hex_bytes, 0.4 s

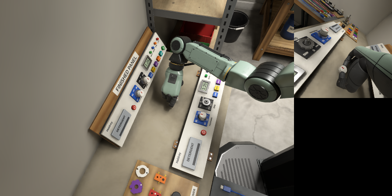R 52 781 452, 0 100 0, -39 0 -92, 10, tips 23 35 128, 23 77 130, 8 52 81, -13 48 73. Camera 1646, -9 85 51, 99 10 0

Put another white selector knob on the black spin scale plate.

88D7F15C38057F7AFAFFF8008008008008008008008017D780080F7DE
